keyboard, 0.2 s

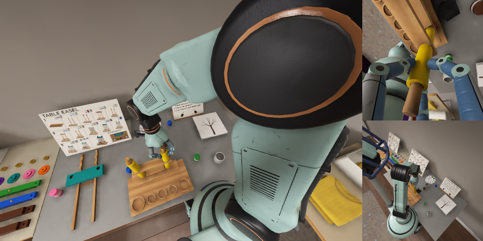R -78 517 216, 17 96 -20, 65 5 76, 26, tips 0 -21 146, 15 9 146, -21 12 146. Base. Head -17 53. Camera 1562, 0 79 61, 100 0 0

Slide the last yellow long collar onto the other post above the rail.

> r1 s1 x1 thumb 0 -9 3 index 8 4 3 middle -11 8 5
